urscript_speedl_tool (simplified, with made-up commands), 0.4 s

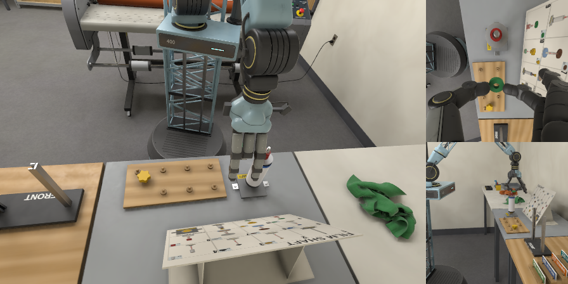R 124 456 387, 0 100 0, 8 0 -100, 23, tips 0 -26 158, 30 94 176, 0 21 160, -30 95 176. Base. Camera 701, 8 75 65, 99 -11 0

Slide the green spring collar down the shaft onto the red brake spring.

speedl(in_tool([0.067, 0.001, -0.042, -0.02, 0.01, -0.15]), a=5)
rq_move(241)
set_thumb([0.000, 0.000, 0.000])
set_index([0.000, 0.000, 0.000])
set_middle([0.000, 0.000, 0.000])
set_ring([0.000, 0.000, 0.000])
set_base([0.000, 0.000, 0.000])
